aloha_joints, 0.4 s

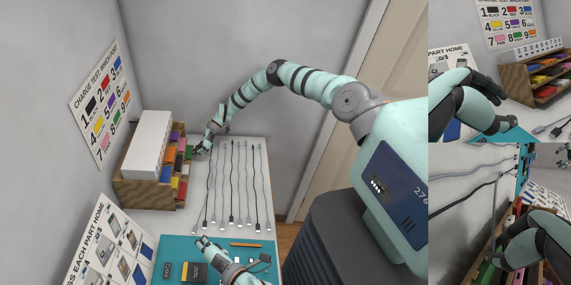R joints 33 79 -83 64 15 48 -25, 432 -539 50, 71 -16 -69, 21 98 0, 2, tips 13 29 104, 14 48 105, 6 38 54. L joints 44 28 -66 92 12 -14 80, 449 -99 143, 3 -72 -69, -78 42 -47, 26, tips 13 -20 104, 18 -58 105, 4 -58 105. Torso joints 321. Base. Camera 505 225 875, -14 -69 -71, -98 19 0
[0.776, 0.490, -1.157, 1.606, 0.216, -0.244, 1.393, 0.32, 0.013, -0.020, 0.104, 0.018, -0.058, 0.105, 0.004, -0.058, 0.105, 0.574, 1.382, -1.452, 1.115, 0.260, 0.844, -0.440, 0.02, 0.013, 0.029, 0.104, 0.014, 0.048, 0.105, 0.006, 0.038, 0.054, 0.321, 0.000, 0.000, 0.000]

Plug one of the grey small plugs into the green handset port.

[0.775, 0.491, -1.157, 1.608, 0.216, -0.245, 1.393, 0.32, 0.013, -0.020, 0.104, 0.018, -0.059, 0.105, 0.004, -0.058, 0.105, 0.570, 1.383, -1.448, 1.120, 0.263, 0.841, -0.444, 0.00, 0.014, 0.043, 0.099, 0.016, 0.035, 0.100, 0.006, 0.038, 0.053, 0.321, 0.000, 0.000, 0.000]
